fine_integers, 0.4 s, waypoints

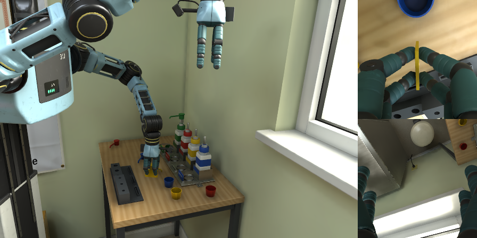R 577 -114 581, 0 0 -100, 0 100 0, 112, tips 19 -66 131, 19 66 131, -19 66 131, -19 -66 131. L 378 232 66, -1 -1 -100, -3 -100 1, 0, tips 19 7 131, 19 -8 131, -19 -7 131, -19 8 130. Base. Camera 553 -787 642, -6 95 -31, 100 7 4
57655,-11412,58077,-4,-31391,28,11170,1858,-6585,13116,1857,6570,13121,-1857,6570,13121,-1857,-6570,13121,37844,23163,6584,31345,-424,-180,0,1853,678,13058,1857,-764,13100,-1857,-653,13070,-1857,804,13035,0,0,0

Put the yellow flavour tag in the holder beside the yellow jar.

57651,-11402,58081,-6,-31394,23,11170,1858,-6583,13117,1857,6567,13123,-1857,6567,13123,-1857,-6567,13123,41887,29609,6564,28068,13897,-109,0,1851,-588,12416,1857,1135,12051,-1857,1122,12074,-1857,-943,12111,-9,-14,1
